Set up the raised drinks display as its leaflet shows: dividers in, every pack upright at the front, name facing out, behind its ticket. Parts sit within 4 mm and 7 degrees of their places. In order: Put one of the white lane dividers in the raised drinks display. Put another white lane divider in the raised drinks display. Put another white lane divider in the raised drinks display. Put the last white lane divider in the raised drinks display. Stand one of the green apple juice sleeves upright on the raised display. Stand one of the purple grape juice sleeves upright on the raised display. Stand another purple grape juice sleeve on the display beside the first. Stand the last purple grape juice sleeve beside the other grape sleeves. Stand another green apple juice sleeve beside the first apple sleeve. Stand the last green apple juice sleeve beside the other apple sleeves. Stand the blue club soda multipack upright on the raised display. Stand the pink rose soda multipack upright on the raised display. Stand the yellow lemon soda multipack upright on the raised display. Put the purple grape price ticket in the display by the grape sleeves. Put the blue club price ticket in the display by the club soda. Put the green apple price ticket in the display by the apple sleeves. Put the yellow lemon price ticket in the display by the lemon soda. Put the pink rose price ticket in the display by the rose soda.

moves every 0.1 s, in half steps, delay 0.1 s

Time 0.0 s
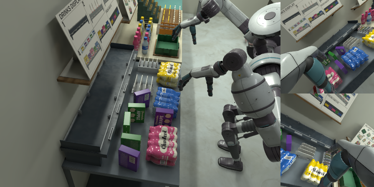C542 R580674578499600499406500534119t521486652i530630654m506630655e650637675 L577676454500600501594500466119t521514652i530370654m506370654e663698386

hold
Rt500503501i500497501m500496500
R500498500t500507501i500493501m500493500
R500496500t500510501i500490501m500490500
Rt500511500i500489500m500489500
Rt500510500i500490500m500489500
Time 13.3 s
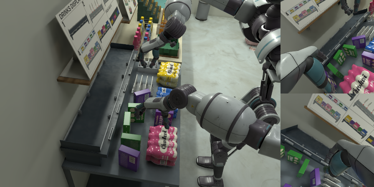C542 R518673500500600499401500514013t521542653i530575655m506575654e574596606 L524695417500600500588500452119t521514652i530370654m506370654e632627328

L501504494
L501502494
hold
L500502497
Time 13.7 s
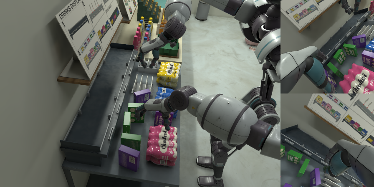C542 R518674500500600499401500514013t521542653i530575655m506575654e574596606 L524695416499600500588501452119t521514652i530370654m506370654e633626328

hold
hold
hold
R504514512504500499500
R507528527510500498500e503498500
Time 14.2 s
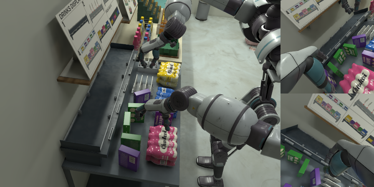C542 R518674500500600499401500514013t521542653i530575655m506575654e574596606 L524695416499600500588501452119t521514652i530370654m506370654e633626328

R510544539514500495500e502502503
R512552548517500496500e502508506
R516568557518500495500e501520509
R515568563518502495500e505520518
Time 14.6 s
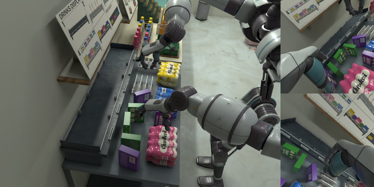C542 R521684509503599510401501515013t521542653i530575655m506575654e575598608 L525696416500600500588500452119t521514652i530370654m506370654e633626328

R515572567517502496500e507522517
R519578570517500496500e507528520
R516572569517500496500e507526520 L500498500
R518576568517500496500e505528514
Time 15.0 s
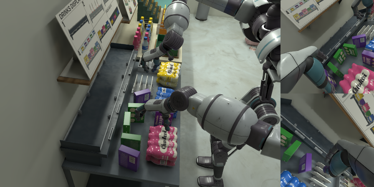C542 R524700524506597522401502515013t521542653i530575655m506575654e577603612 L524695416499600500588501452119t521514652i530370654m506370654e633626328

R518576568517500496500e506530515
R516574569517500496500e505530511
R516576569518502495500e502532510
R517576566518502495500e499532506
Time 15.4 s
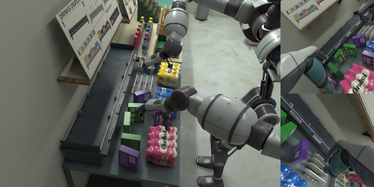C542 R528716540509594534401504516013t521542653i530575655m506575654e578610615 L525695416499600500588501452119t521514652i530370654m506370654e633626328

R517576563521500495500e496532498
R514574559521500495500e498552501
R508570536515500497500e502570506
R507572517
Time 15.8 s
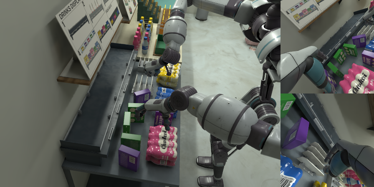C542 R531731553513587547402505518013t521542653i530575655m506575654e578621616 L524695416499600500588501452119t521514652i530370654m506370654e633626328

R502556506503500500500
R500540500
R500524497
hold
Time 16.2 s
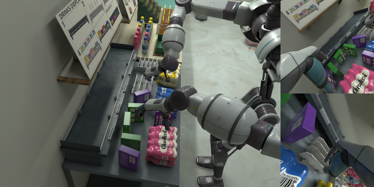C542 R531743555514586549402506518013t521542653i530575655m506575654e577628614 L524695416499600500588501452119t521514652i530370654m506370654e633626328

hold
hold
R500514500
R498526497498500501500
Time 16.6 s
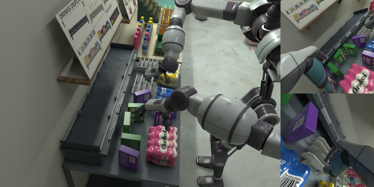C542 R531743554514586548402505518013t521542653i530575655m506575654e577629614 L525695416499600500588501452119t521514652i530370654m506370654e633626328

R498532497e506534501
R498530497498500501500e511544509
R500528500e509538506
R501526502
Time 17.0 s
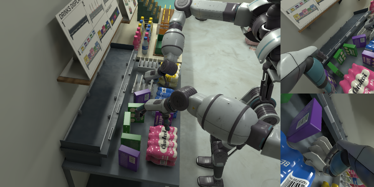C542 R531750554514587548402505518013t521542653i530575655m506575654e578637615 L524695416499600500588500452119t521514652i530370654m506370654e633626328

hold
R500504497
hold
hold
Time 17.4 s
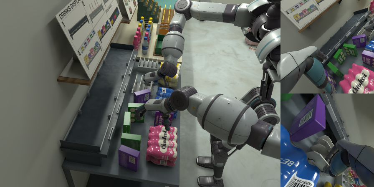C542 R531752554513587548402505518013t521542653i530575655m506574654e578638614 L525695416499600500588501452119t521514652i530370654m506370654e633626328

Rt500502500i500498500m500499501
Rt500505500i500495500m500496501
Ri500495500m500496500
Rt500505500i500494500m500494500
Rt500505500i500494500m500494500
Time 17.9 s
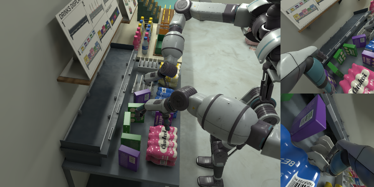C542 R531752554513587548402505518004t522546653i530570655m506571655e578638614 L524695416499600500588501452119t521514652i530370654m506370654e633626328

Rt500502500i500494500m500495500
Rt500507498i500495498m500498499
Rt502521492i499488494m500495496
Rt504534485i499480490m501491494
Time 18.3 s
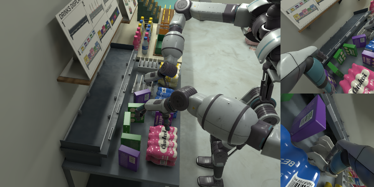C542 R531752554513587548402505518000t521547654i530567655m506568655e578638614 L525695416499600500588501452119t521514652i530370654m506370654e633626328

Rt505536483i499477489m501489494
Ri500476489m501487494
Ri499476489
hold
